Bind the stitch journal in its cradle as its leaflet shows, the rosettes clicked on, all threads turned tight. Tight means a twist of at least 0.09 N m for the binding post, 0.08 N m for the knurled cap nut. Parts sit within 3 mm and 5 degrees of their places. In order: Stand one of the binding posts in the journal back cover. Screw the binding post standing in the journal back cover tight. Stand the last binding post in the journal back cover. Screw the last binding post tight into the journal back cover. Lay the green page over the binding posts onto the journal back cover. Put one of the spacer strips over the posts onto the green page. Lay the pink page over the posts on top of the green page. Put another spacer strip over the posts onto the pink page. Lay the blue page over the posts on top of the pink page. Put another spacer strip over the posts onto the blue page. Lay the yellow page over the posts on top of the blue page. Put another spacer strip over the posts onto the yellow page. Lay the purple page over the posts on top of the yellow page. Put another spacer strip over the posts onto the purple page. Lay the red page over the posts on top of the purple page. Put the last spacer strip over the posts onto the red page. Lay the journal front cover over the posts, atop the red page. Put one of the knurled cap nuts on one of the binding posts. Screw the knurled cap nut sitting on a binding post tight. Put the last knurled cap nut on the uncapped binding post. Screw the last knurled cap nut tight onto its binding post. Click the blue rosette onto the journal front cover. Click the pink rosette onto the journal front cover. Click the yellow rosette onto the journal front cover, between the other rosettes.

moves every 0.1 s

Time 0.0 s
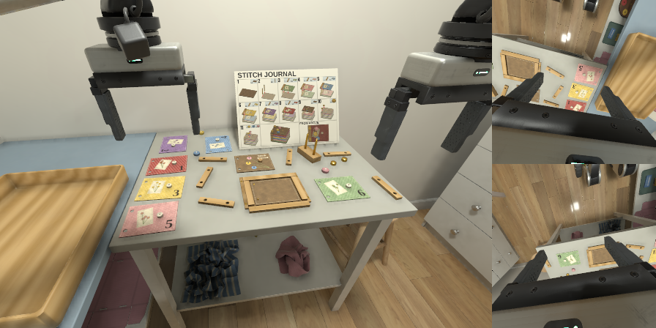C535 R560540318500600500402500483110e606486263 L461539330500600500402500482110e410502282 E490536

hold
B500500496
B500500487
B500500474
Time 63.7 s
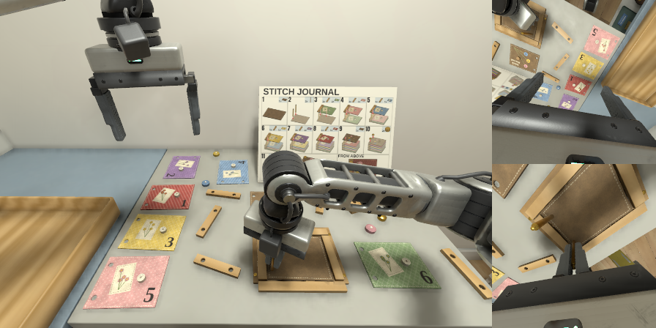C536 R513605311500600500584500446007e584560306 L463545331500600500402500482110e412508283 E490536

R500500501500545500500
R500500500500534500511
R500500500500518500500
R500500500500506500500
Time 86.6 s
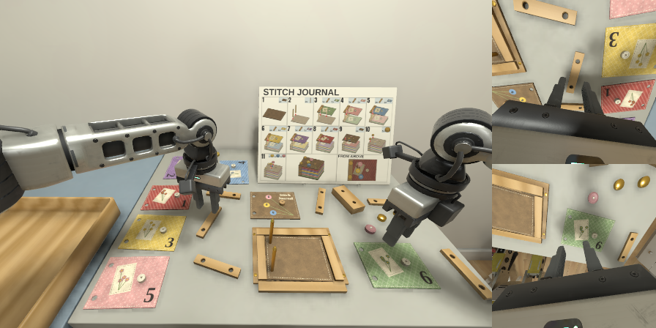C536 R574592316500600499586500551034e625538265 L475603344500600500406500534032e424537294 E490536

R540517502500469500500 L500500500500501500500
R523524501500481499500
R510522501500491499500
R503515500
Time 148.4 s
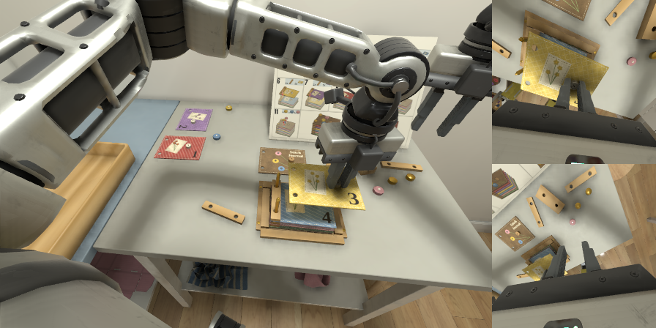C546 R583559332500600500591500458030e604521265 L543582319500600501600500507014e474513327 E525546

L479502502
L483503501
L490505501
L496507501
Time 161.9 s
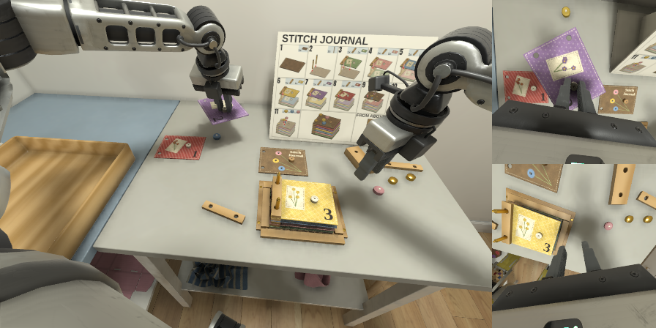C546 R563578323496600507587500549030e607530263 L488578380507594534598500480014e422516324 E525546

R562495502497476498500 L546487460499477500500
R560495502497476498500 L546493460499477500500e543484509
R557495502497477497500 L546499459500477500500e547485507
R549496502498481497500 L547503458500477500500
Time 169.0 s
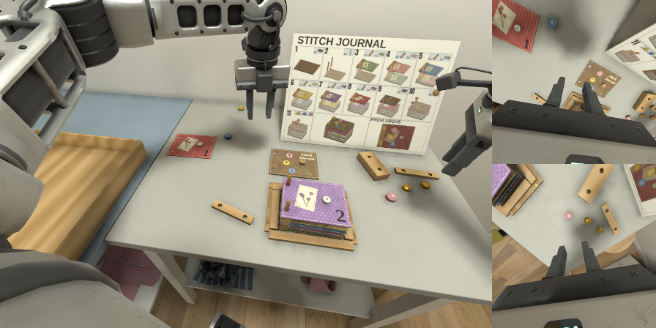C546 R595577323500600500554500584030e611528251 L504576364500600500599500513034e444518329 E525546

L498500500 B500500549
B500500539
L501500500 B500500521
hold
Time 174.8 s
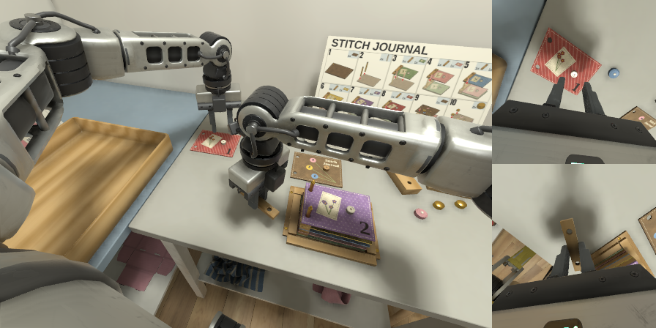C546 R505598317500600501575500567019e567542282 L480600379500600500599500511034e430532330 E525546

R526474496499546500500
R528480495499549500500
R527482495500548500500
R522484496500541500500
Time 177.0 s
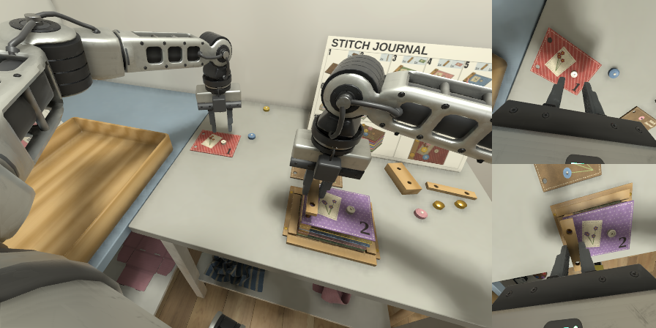C546 R531590315501600501596500472019e589537273 L480600379500600500599500511034e430532330 E525546

R499509501
R499508500
hold
hold
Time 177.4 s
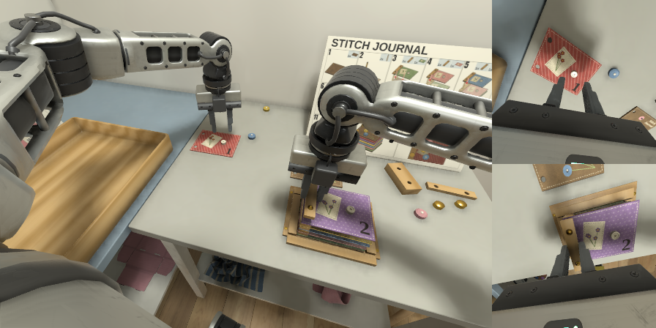C546 R531593315501600501596500472019e589539273 L480600379500600500599500511034e430532330 E525546

hold
R500503500 L500506500
R500507500 L500512501
R500508500 L500519501
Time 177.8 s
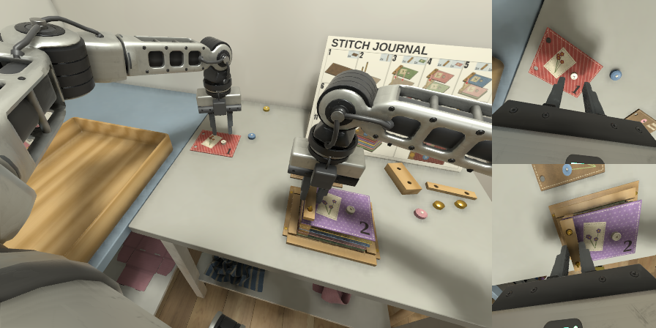C546 R531594315501600501596500472019e589540273 L480603380500600500599500511034e430533330 E525546

R500507500 L500523500
R500506500 L500521500
R500505500 L500515500
R500504500 L500509500
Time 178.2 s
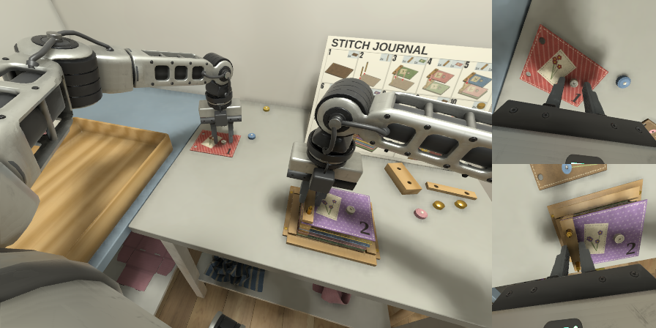C546 R531597315501600501596500472019e589541273 L480611380500600500599500511034e431537330 E525546

R500504500 L500506500
L500503500
hold
hold
R500501500500500500511 L500500500500499500466
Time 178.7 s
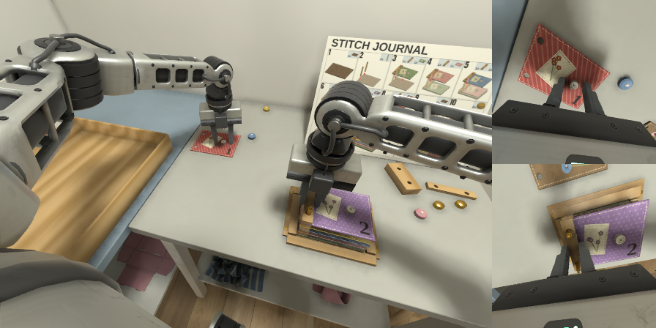C546 R531598315500600501596500472019e589541273 L480612380500600500599500511034e432537330 E525546

hold
hold
hold
hold
hold
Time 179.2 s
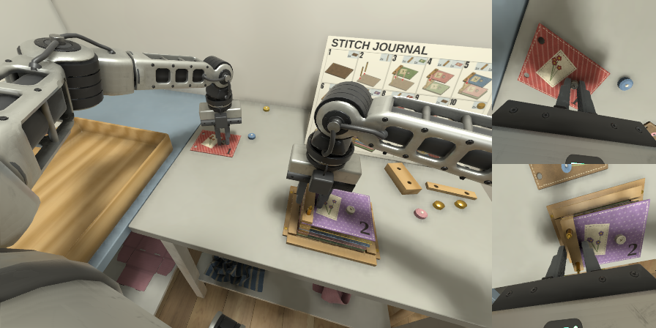C546 R531598315500600501596500472030e589542273 L480612380500600500599500512014e432537330 E525546

R500493500 L500492500
R502484500 L501483499
R509473501 L507470494
R519468503501501500500 L515461486500501500500e498478499
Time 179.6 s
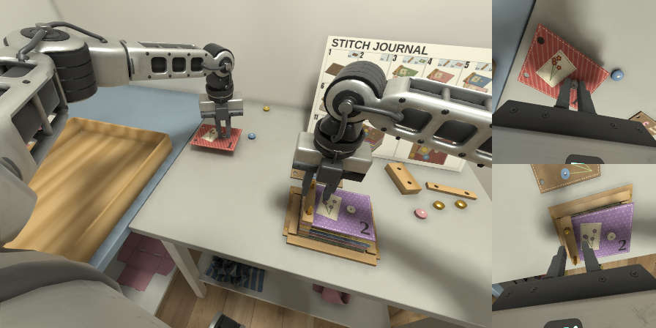C546 R533589316501600501596500472030e590538272 L483603378500600500599500512014e431534330 E525546

R536477506502501500500 L527462476
R551492509502501499540 L537469467
R558501510502501499540 L542473463499501500500
R559504510503501499540 L543474462
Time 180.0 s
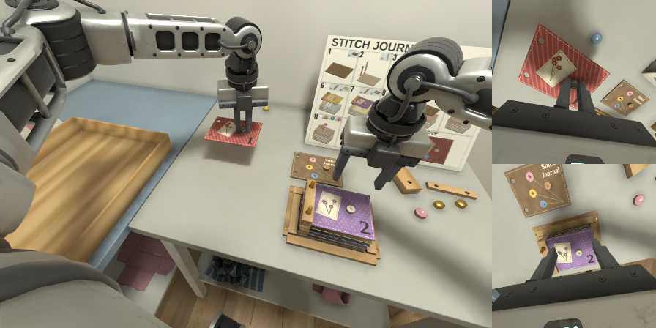C546 R555585319501600505596500470070e600535264 L498589364500600500599500510014e434526330 E525546

R559505510503501499540 L543477462
R559505510503501499534 L544480461500501500500
R559505510503501499500 L545485460
R558504510503501499500 L545491459499501500500
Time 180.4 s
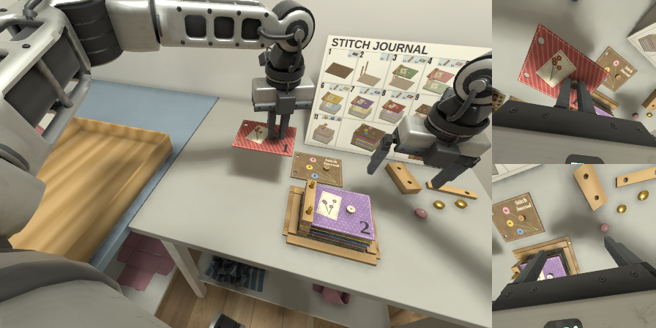C546 R581588324502600509595500469110e609536254 L517581346500600500600500509014e445521331 E525546

R558504510503501499500 L546498459e539493498
R559504511503501498500 L547503459500501500500
R559505510503501498500 L546505459500501500500
R558505510503501499500 L546506459
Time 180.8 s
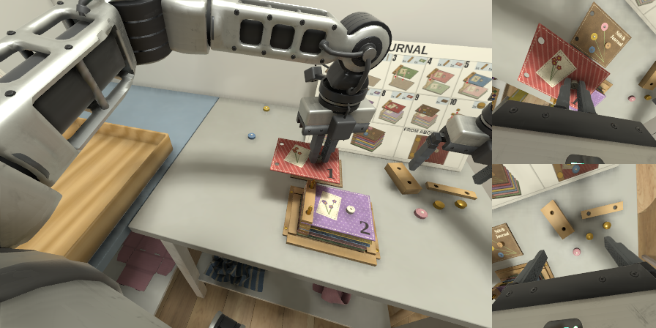C546 R606590328504599513595500468110e612537249 L537582328499600500600501508014e464519329 E525546

R556505509503501499500 L545506460500501499500
R550507508 L542506462
R534515506502500499500 L535506468
R518522505 L528505475
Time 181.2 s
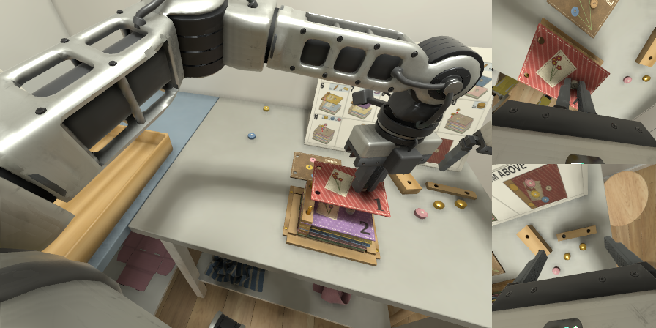C546 R625595331505599516595501467110e611539251 L554585313500600500600500507014e482521323 E525546

R507520503 L519503484500501500500
R502514501 L512501490
hold
R499502500 L501500499
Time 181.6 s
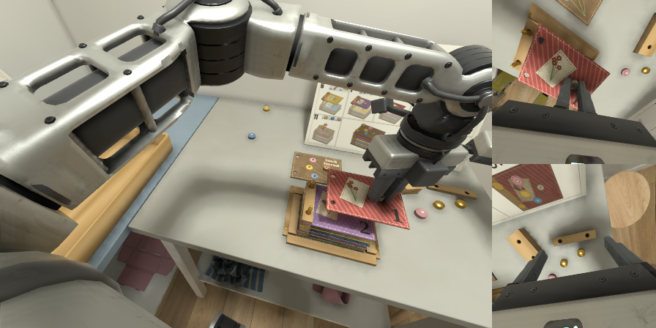C546 R626600331505599516595500467110e610542251 L559585309500600500600500506014e488522320 E525546

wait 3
L500500500
hold
hold
L491501500
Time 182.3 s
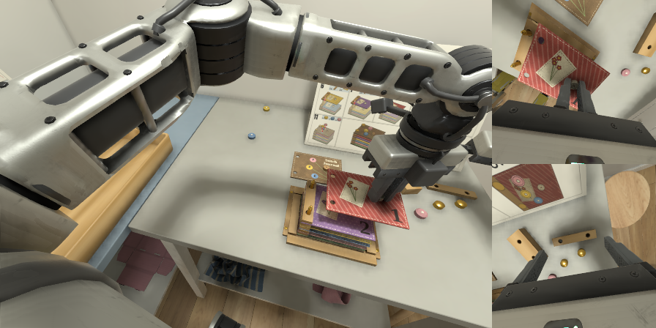C546 R626600331505599516595500467110e611542251 L558585309500600500600500506014e488522320 E525546

L482502500
L479502502
L482502501
L489505500500500500500
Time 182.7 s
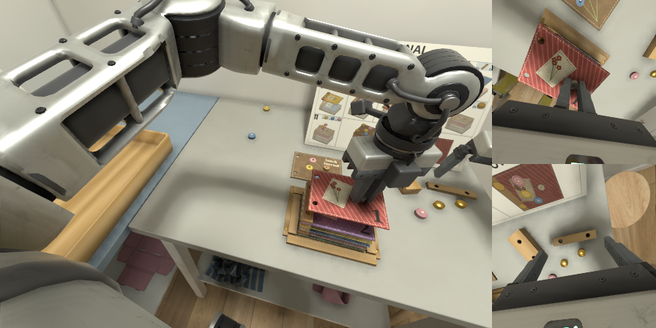C546 R626600331505599516595500467110e611542251 L550587310500600500600500506014e481521324 E525546

L496507500
L499509500
L500509500
L500508500
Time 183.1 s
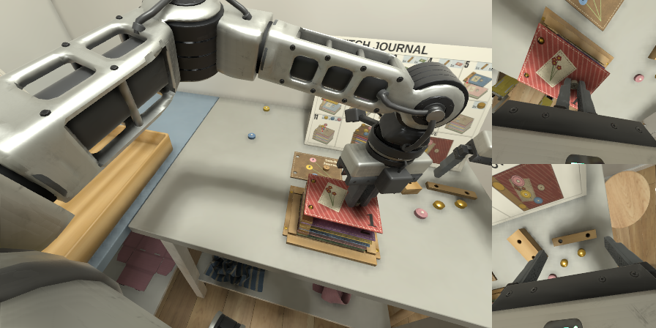C546 R626600331505599516595500467110e610542251 L550590310500600500600500506014e480523324 E525546

L501507500
L501505500
hold
hold
hold
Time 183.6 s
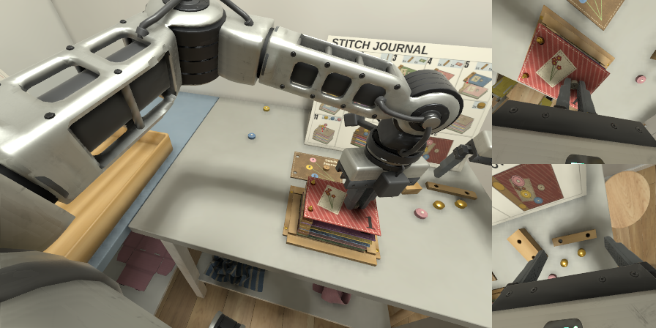C546 R626600331505599516595500467110e611542251 L550592310500600500600500506014e481524324 E525546

R500506501500501500500 L500501500
R501512502 L500503500
R501519503 L500504500
R501522504 L500504500
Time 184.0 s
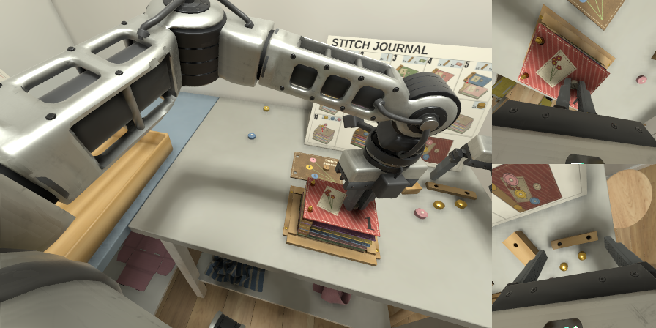C546 R626604332505599516594500466110e609544253 L550593310500600500600500506014e481524324 E525546

R501520503 L500504500
R501514502 L500503500
R501510501 L500502500
R501506501 L500502500
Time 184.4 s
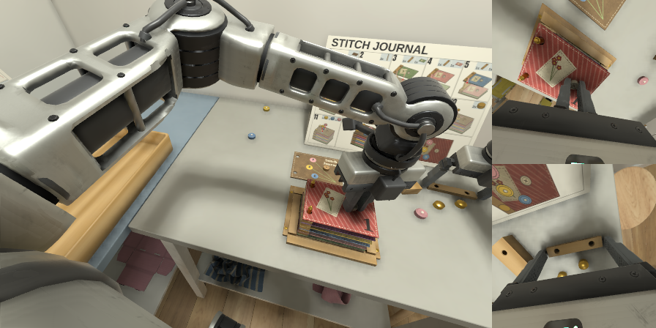C546 R627611333505599516594500466110e607547255 L550594310500600500600500506014e481525324 E525546

R500503501 L500502500
hold
hold
R500500500500500500460 L500501500500500500513
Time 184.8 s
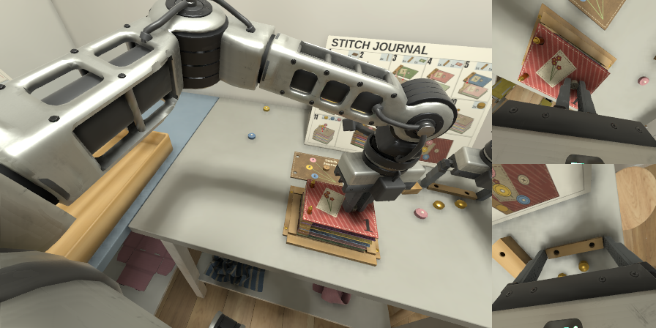C546 R627612333506599516594500467110e607547255 L550595310500600501600500506014e481525324 E525546

R500500500500500500460
R500500500500500500460
R500500500500500500490
R500500500500500500490
R500500500500500500490
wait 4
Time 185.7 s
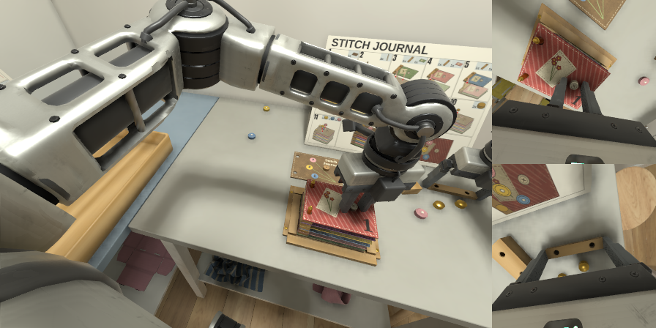C546 R627612333506599516594500467103e607547255 L550595310500600501600500506027e481525324 E525546

R500492500 L500492500
R498483500500499500500 L499483502
R490470498500495500500 L494471510
R480463496500489500500 L488465520
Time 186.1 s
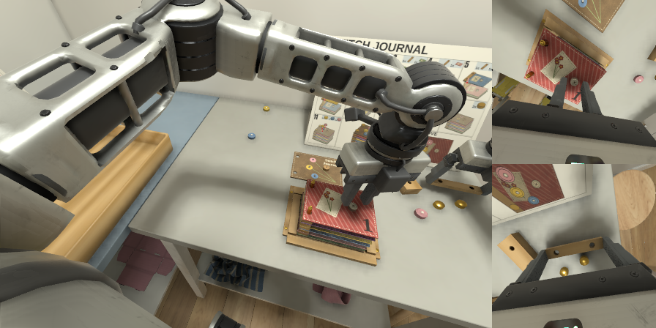C546 R625605333505599516595500470103e609544253 L549588312500600501600500506027e479522325 E525546

R464464493500482500500 L479474535
R450472490500475500500 L472488548499499500507
R443478489500471500500e507489491 L469496555
R441481489499470501500 L469498554
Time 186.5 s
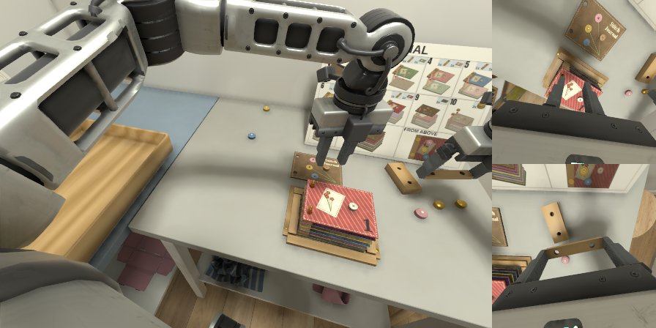C546 R605592329500598518600499503103e613539247 L538580330500600500600500507034e466520329 E525546

R439485488499470501500 L469498552
R438489488499470501500 L470499550
R438492488499469500500 L475499543
R437495488500469501500 L480499534500499500500
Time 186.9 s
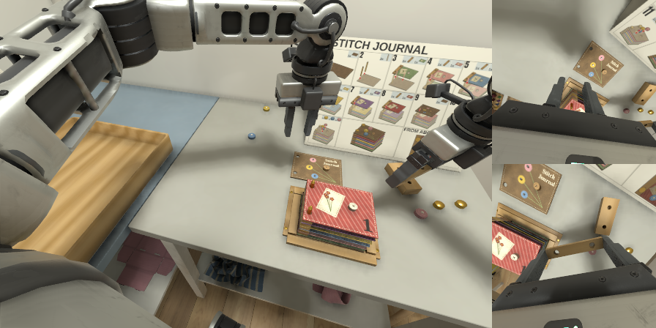C546 R579587324493599515588499547103e612537250 L526580352500600500600500507034e457521331 E525546

R438497487500469501500 L487499523
R439499487500469500500 L492499514
R440500488499470500500 L497500506
R444500488499472501500 L499500502
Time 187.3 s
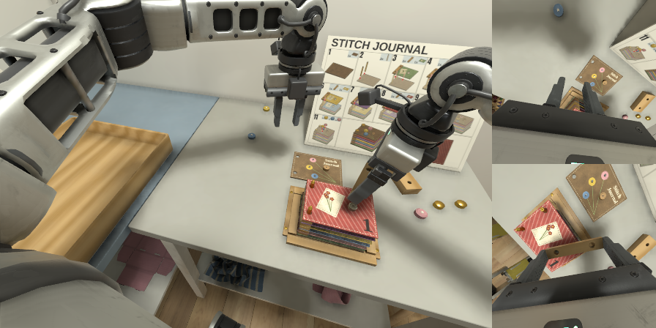C546 R552586319487599510558499582103e606537258 L522579359500600499600500508034e455522331 E525546

R453500490500476501500
R463500492500481501500
R475500494500487500500
R485500497500493500500
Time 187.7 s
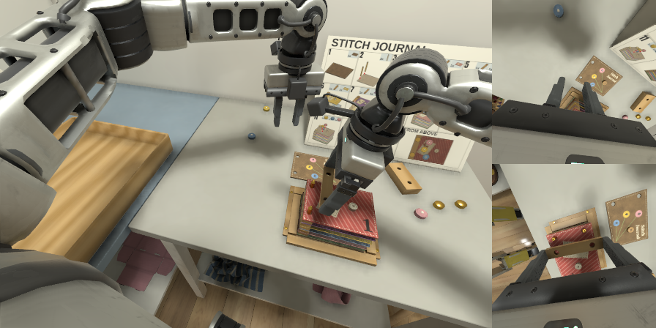C546 R536586315484599505531500595103e599538265 L522579359500600500600500508034e455522331 E525546

R494500499500497500500
R499500500
R500500500
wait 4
R496501501
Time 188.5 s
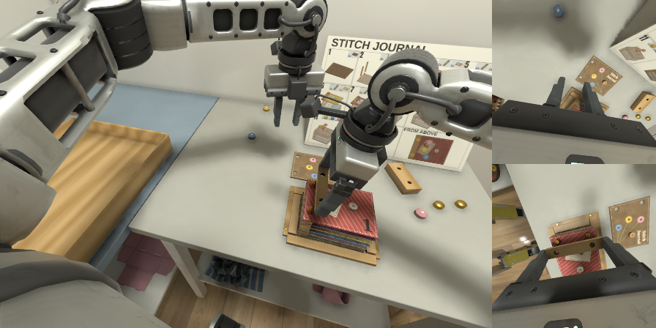C546 R534586315484599505529500596103e598538266 L522579359500600500600500508034e455522331 E525546

R493502501
R492502502
R493502502500500499500
R496504501
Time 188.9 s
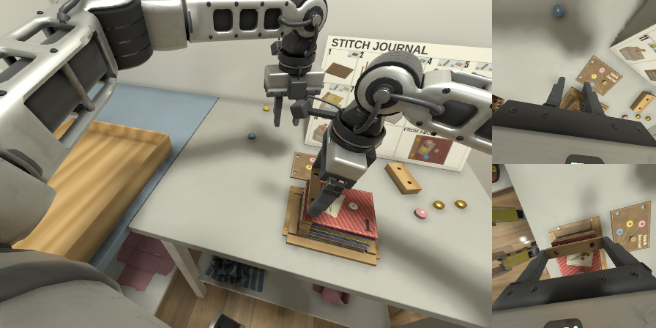C546 R531587316484599505529500596103e596538268 L522579359500600500600500508034e455522331 E525546

R499507500
R500509500
R500509500
R500508500
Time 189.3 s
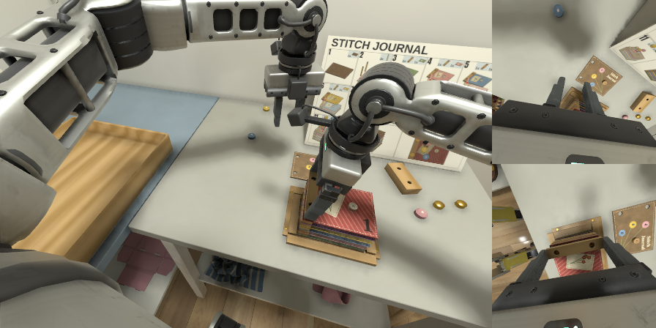C546 R531590316485599505529500596103e596540268 L522579359500600500600500508034e455522331 E525546

R500507500
R500504500
R500502500
hold
hold
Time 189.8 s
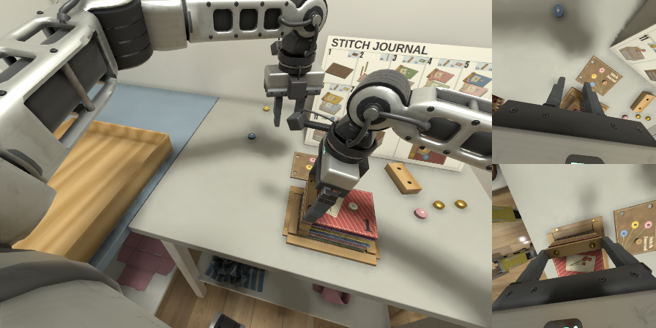C546 R531592315485599505529500596103e596541268 L522579359500600500600500508034e455522331 E525546

R500502500
R500504500
R500505500
R500504500
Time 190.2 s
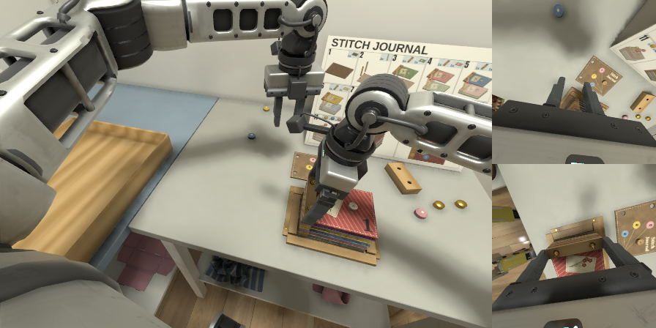C546 R531594315485599505529500596103e596541268 L522579359500600500600500508034e455522331 E525546

R500503500
R500501500500500500510
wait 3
R500500500
hold
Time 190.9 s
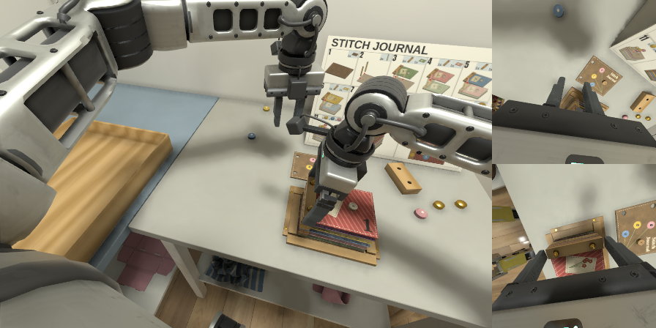C546 R531594315485599505529500596110e596542268 L522579359500600500600500508034e455522331 E525546

hold
R500492500 L505502499501500500500
R502482500500499500500 L511503497502500500500
R514472501500494499500 L515505496503500500500
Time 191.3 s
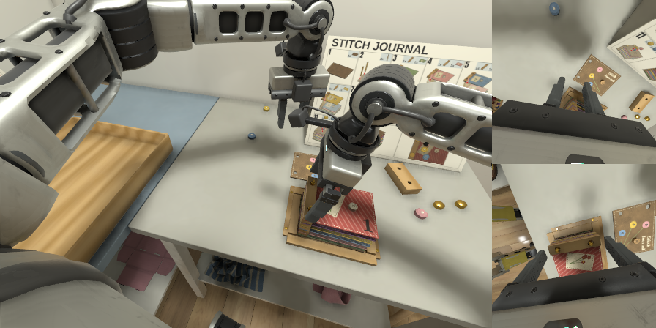C546 R532589315485599505527500596110e596540268 L525580358500600502600500508034e457522331 E525546

R528469502499488499500 L518507495503500500500
R546482504499480498500 L525509493504500501500
R559499505500473497460 L530511492505500501500
R565508505500471496460 L533512491505500500500
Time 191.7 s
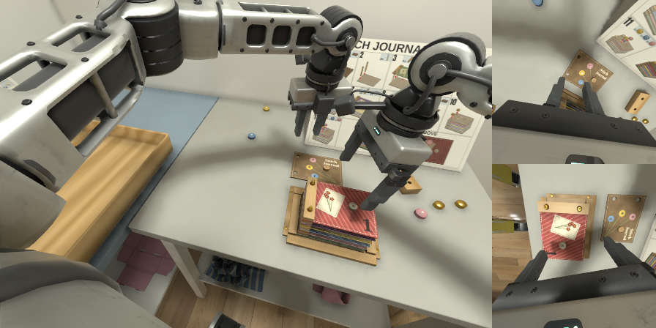C546 R553583317487599500495500600092e603536262 L536585355499600508600500508034e466523330 E525546

R565509505500471496460 L534512491505500500500
R565509505501471496460 L533513492506500500500
R565509505502470496465 L530514492505500500500
R565509506502470496500 L522517494504500500500
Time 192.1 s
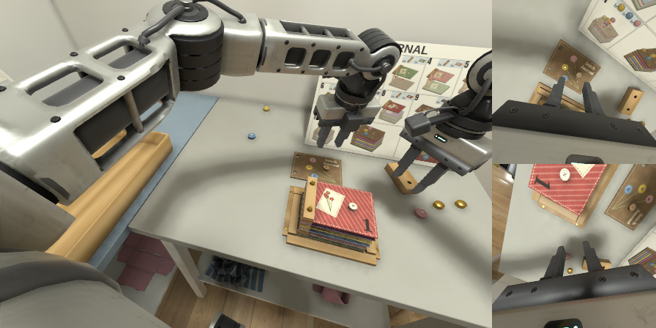C546 R581587319494600497453499588034e609537254 L549590351499599515600500508034e480526325 E525546

R565509506502470496500 L514518497
R564509506502471496500 L508517498502500500500
R559510506503473497500 L505514499
R544517505502480498500 L502511499
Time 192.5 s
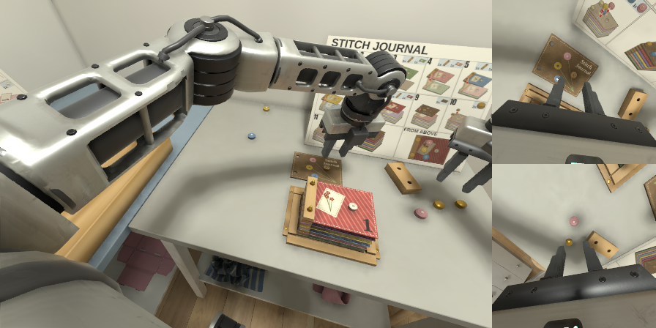C546 R608592322498600499422499563034e612537250 L553597350499598517600500508034e485530323 E525546

R526524503501487498500 L501508500
R511522502 L500504500
R503516501501498499500
R500508501
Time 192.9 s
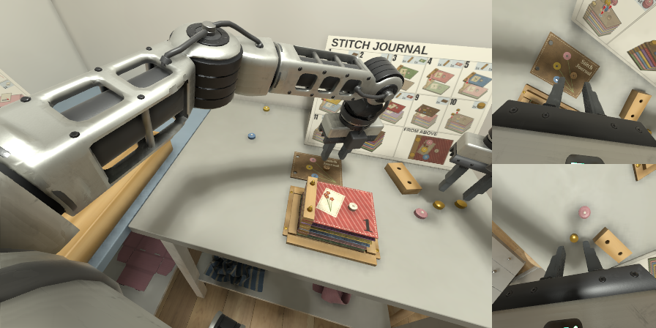C546 R612600322500600500417500556034e611541250 L553599350499598517600500508034e485532323 E525546

hold
hold
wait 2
L500506502
L500513503
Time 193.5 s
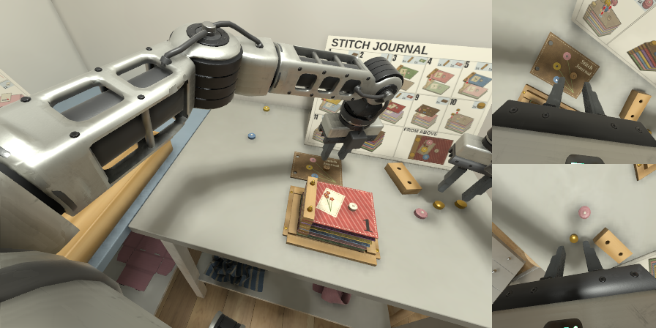C546 R612600322500600500417500556034e611541250 L553600351499598517600500508034e485532323 E525546

L499520503
L499522504
L500520504
L500515503
